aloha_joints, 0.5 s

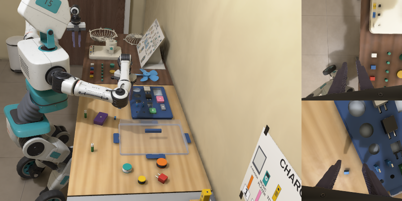R joints 82 49 -70 108 -94 104 28, 447 -227 66, 5 -2 -100, 50 -87 4, 62. L joints 136 71 -118 103 -73 102 102, 400 400 162, 0 0 -100, 95 -31 0, 26. Torso joints 209. Base. Camera -403 -1572 1091, 52 66 -55, 82 -56 10
[2.376, 1.246, -2.063, 1.801, -1.276, 1.783, 1.783, 0.20, 1.430, 0.848, -1.228, 1.893, -1.635, 1.813, 0.494, 0.48, 0.209, 0.000, 0.000, 0.000]

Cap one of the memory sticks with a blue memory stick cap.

[2.376, 1.245, -2.063, 1.802, -1.277, 1.784, 1.785, 0.20, 1.359, 0.962, -1.225, 2.036, -1.606, 1.775, 0.314, 0.48, 0.209, 0.000, 0.000, 0.000]
